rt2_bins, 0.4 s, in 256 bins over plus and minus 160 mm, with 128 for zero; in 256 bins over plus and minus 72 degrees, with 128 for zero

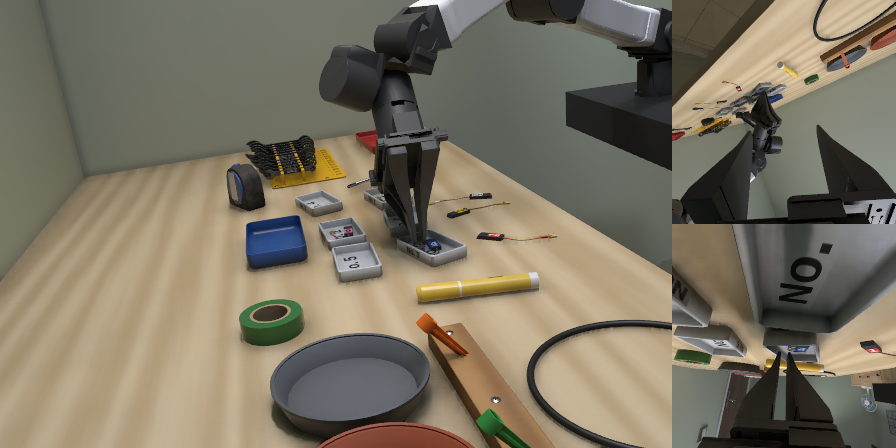R 548 56 804, 0 72 -69, -100 -1 -1, 8. L 294 228 938, 85 -28 -44, 42 87 26, 75. Camera 677 810 1089, -4 -95 -32, -99 9 -13

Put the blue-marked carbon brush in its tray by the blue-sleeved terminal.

0 128 128 125 128 128 128 228 128 128 128 128 128 128 0
